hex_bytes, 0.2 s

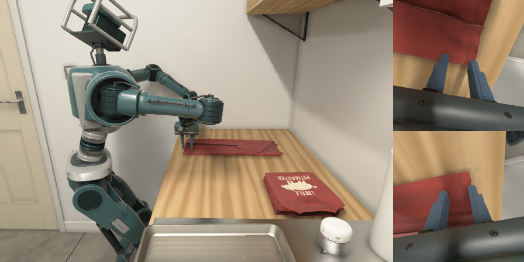R -50 453 1132, 0 98 18, -100 -1 5, 30. L -37 458 1298, 0 100 -4, -100 0 6, 30. Base. Camera 1329, 0 32 95, 100 1 0

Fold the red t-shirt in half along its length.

80C7FE8388037FF80EBAE80380E83A7F981380FBAE800800800
